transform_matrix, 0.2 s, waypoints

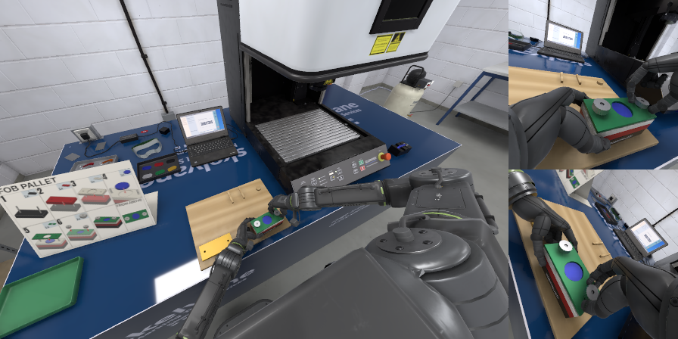R 395 -274 80, -1 -1 -100, 88 48 -1, 25, tips 11 20 104, 21 57 105, 5 58 105, -8 34 48, -19 34 44. L 390 -182 40, 0 -84 -55, -100 0 0, 53, tips 13 -8 105, 20 -74 105, 5 -73 105, -8 -36 47, -19 -35 42. Base. Head -26 47. Camera 125 -38 723, 61 -30 -73, -44 -90 0
right matrix: -0.477 0.879 -0.012 0.395 0.879 0.477 -0.008 -0.274 -0.001 -0.014 -1.000 0.080; gripper: 0.025; thumb: 0.011 0.020 0.104; index: 0.021 0.057 0.105; middle: 0.005 0.058 0.105; ring: -0.008 0.034 0.048; little: -0.019 0.034 0.044
left matrix: 0.003 -1.000 0.001 0.390 -0.546 -0.003 -0.838 -0.182 0.838 0.002 -0.546 0.040; gripper: 0.053; thumb: 0.013 -0.008 0.105; index: 0.020 -0.074 0.105; middle: 0.005 -0.073 0.105; ring: -0.008 -0.036 0.047; little: -0.019 -0.035 0.042
base: 0.000 0.000 0.000
head: -0.454 0.821

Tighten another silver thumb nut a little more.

right matrix: -0.725 0.689 -0.007 0.396 0.689 0.725 0.002 -0.275 0.007 -0.004 -1.000 0.081; gripper: 0.026; thumb: 0.012 0.021 0.104; middle: 0.005 0.057 0.105; ring: -0.008 0.034 0.053; little: -0.018 0.033 0.048
left matrix: 0.005 -1.000 -0.006 0.389 -0.547 0.003 -0.837 -0.182 0.837 0.007 -0.547 0.040; gripper: 0.038; thumb: 0.013 -0.023 0.103; index: 0.019 -0.065 0.105; middle: 0.005 -0.063 0.104; ring: -0.008 -0.037 0.047
head: -0.457 0.813
